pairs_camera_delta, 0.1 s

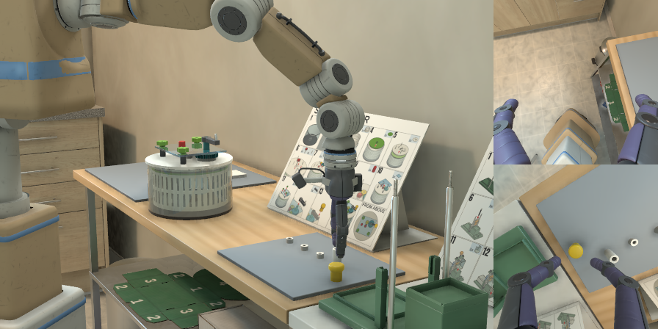R 171 148 1337, 1 98 21, 1 -21 98, 46, tips 0 -31 146, 0 31 147. L -637 -163 2009, -15 78 60, 94 -8 34, 126, tips 0 95 133, 0 -94 134. Base. Camera 500, -1 -98 -21

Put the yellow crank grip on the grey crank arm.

R: position x=+1 y=+14 z=+2 grip=-1 thumb thumb_x=+0 thumb_y=+0 thumb_z=+0 index index_x=+0 index_y=+0 index_z=+0 | L: position x=+0 y=+0 z=+0 index index_x=+0 index_y=-1 index_z=-1 | base forward=+0 left=+0 turn_left=+0.0
